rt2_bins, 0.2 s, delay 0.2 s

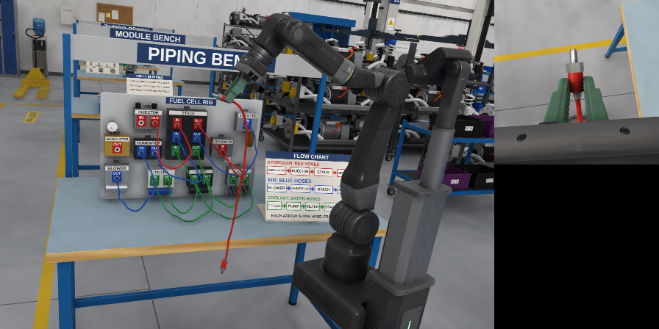R 181 430 580, 13 54 -83, 97 -24 0, 15. Base. Camera -820 983 753, 81 -51 -30, -50 -86 11

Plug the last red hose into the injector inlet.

0 128 128 128 128 128 128 255 129 131 128
